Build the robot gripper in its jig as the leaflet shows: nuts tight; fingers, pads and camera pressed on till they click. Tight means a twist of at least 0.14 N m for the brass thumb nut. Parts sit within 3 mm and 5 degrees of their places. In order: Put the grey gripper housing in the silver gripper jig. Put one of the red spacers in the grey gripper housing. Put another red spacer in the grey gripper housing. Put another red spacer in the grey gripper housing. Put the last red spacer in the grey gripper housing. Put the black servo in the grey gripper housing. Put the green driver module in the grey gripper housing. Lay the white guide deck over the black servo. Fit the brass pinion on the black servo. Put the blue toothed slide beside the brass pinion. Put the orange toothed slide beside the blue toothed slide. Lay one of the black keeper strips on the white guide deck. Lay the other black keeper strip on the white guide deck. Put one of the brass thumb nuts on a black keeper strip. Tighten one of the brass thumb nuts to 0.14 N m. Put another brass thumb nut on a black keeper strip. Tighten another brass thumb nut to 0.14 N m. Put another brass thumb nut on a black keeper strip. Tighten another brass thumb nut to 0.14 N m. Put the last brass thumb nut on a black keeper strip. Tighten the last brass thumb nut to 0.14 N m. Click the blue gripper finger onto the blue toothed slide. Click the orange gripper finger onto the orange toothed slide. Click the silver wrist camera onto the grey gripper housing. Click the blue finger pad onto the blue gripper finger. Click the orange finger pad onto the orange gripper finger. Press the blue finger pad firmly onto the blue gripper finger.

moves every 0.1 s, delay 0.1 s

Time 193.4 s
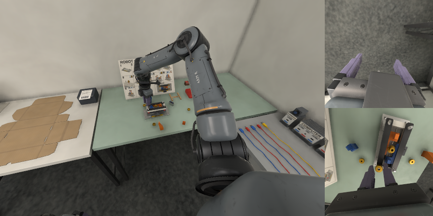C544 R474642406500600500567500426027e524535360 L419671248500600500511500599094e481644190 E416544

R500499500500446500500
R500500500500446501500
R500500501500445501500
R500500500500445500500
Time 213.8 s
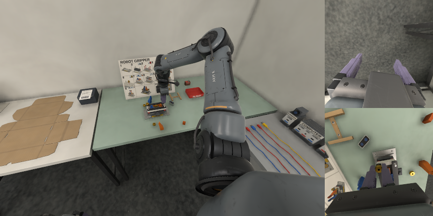C544 R501643412500600500511500401020e546538361 L419671248500600500511500599094e482644190 E416544

R501501500500557500500
R500501500500556500500e507513504
R500501500500556500500
R500501500500556500500
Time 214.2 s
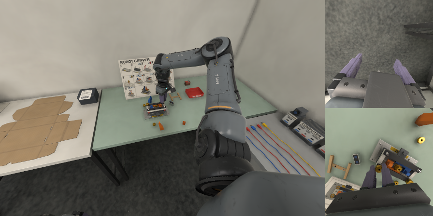C544 R501643412500600500431500428020e551544363 L419671248500600500511500599094e482644190 E416544

R500501500500556500500
R500501500500543500500
R500501500500520500500
hold
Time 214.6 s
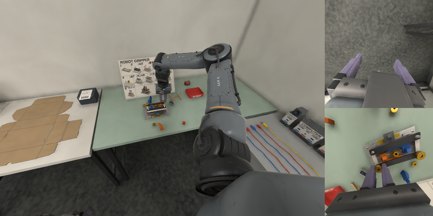C544 R501643412500600500400500498020e553550364 L419671248500600500511500599094e482644190 E416544

hold
R500501500500500500510
R500501500500500500507
hold
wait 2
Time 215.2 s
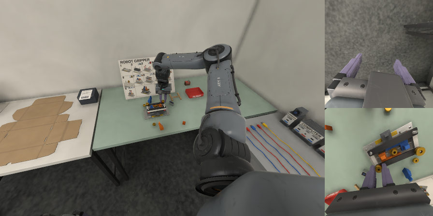C544 R501643412500600500400500503020e553550364 L419672248500600500511500599094e482644190 E416544

hold
R500500500500496500500
R500498500500476500500
R500497500500455501500
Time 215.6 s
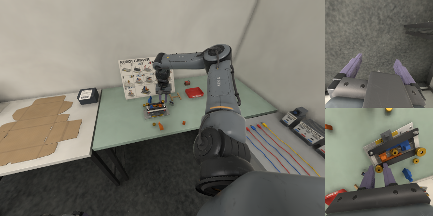C544 R501643412500600500400500501027e553550364 L419671248500600500511500599094e481644190 E416544

R500498500500447500500e494485496
R501500500500445500500
R500500500500445500500
R500499500500445500500
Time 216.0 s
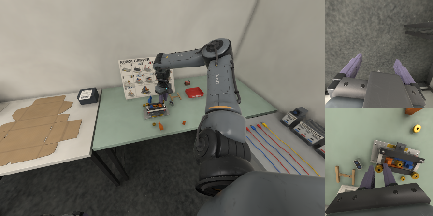C544 R501642412500600500427500431027e551544363 L419671248500600500511500599094e481644190 E416544

R500500500500445500500
R500500501500445500500e490484494
R500500500500446500500
R500500500500446500500
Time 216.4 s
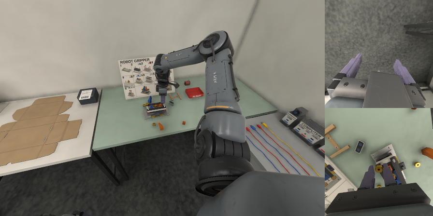C544 R501642412500600500504500400027e546538361 L419671248500600500511500599094e481644190 E416544

R500500501500445500500
R500500500500445500500
R500500500500446501500e485485492
R500499500500445501500
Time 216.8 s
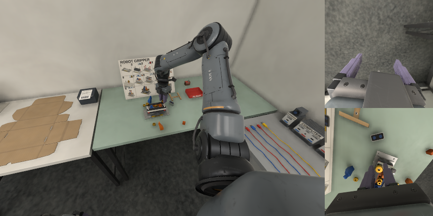C544 R501642412500600500578499437027e541532359 L419671248500600500511500599094e481644190 E416544

R500499500500445500500
R500500500501446500500
R500500500500446500500
R500500500500445500500
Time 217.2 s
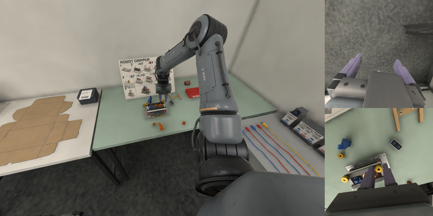C544 R501642412500600500599500517027e533527355 L419671248500600500511500599094e481644190 E416544

R500500500500446501500
R499500500500446501500
R500500500500445500500
R500500500500445500500
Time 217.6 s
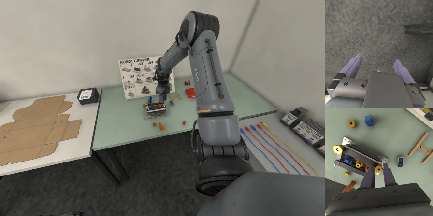C544 R501642412500600500552500585027e525524352 L419671248500600500511500599094e481644190 E416544

R500500500500446500500e477498493
R500500500500446500500
R500500500500445500500
R500500500500445501500
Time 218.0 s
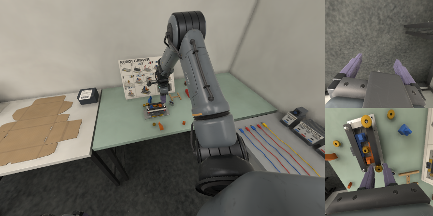C544 R501642412500600500471500596027e515523350 L419671248500600500511500599094e481644190 E416544

R500500500500446501500
R500500500500446500500
R501500500500446500500
R500500500500445500500
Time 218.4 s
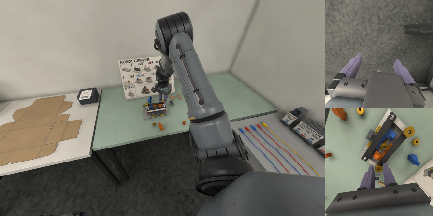C544 R501642412500600500409500541027e506525348 L419672248500600500511500599094e481644190 E416544

R500500500500445500500
R500501500500450500500e480512497
R500501500500469500500
hold
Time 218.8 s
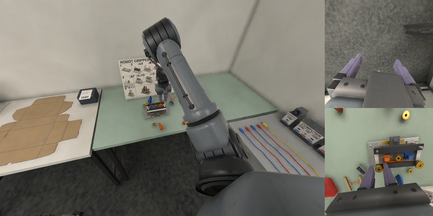C544 R501642412500600500408500461027e498529346 L419672248500600500511500599094e481644190 E416544

R500500500500499500500
hold
R501500500500500500473
hold
hold
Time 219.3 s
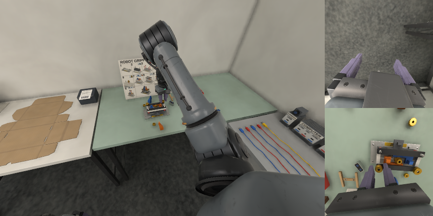C544 R501642412500600500412500452027e497530346 L419671248500600500511500599094e481644190 E416544

hold
R500500500
hold
R500501500500504500500
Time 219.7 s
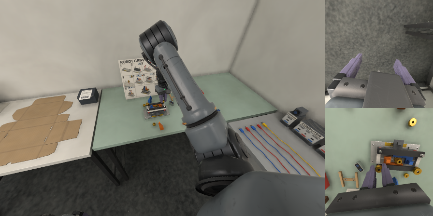C544 R501642412500600500412500452020e497530346 L419671248500600500511500599094e481644190 E416544

R500501500500524500500
R500501500500545500500
R500501500500553500500
R500501500500555500500
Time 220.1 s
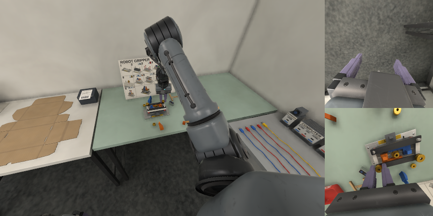C544 R501642412500600500400500497020e500528347 L419671248500600500511500599094e481644190 E416544

R500501500500555500500
R500501500500554500500
R500501500500555501500
R500501500500555501500
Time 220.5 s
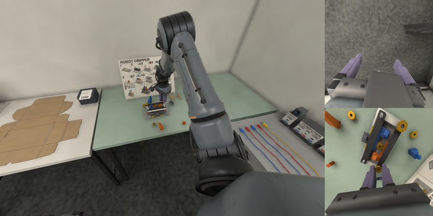C544 R501642412500600500432500573020e509524348 L419671248500600500511500599094e481644190 E416544

R500501500500554500500e518498505
R501501500500554500500
R501501500500555500500
R501501500500555500500
